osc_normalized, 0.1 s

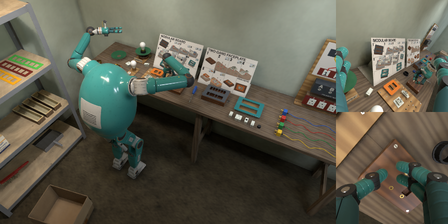R 485 -200 896, 15 -2 -99, 77 -63 12, 12, tips 0 -15 145, 12 14 147, -12 14 147. L 501 280 1193, 64 -76 -7, -70 -62 35, 126, tips 0 75 145, 12 -74 147, -12 -74 147. Base. Camera -862 -991 2171, 58 35 -73, 51 -86 0

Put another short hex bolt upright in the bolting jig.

[-0.079, 0.139, 0.005, 0.022, -0.040, -0.007, 0.81, 0.000, 0.000, 0.000, 0.000, 0.000, 0.000, 0.000, 0.000, 0.000, 0.000, 0.000, 0.000, 0.000, 0.000, 0.000, -1.00, 0.000, 0.000, 0.000, 0.000, 0.000, 0.000, 0.000, 0.000, 0.000, 0.000, 0.000, 0.000]
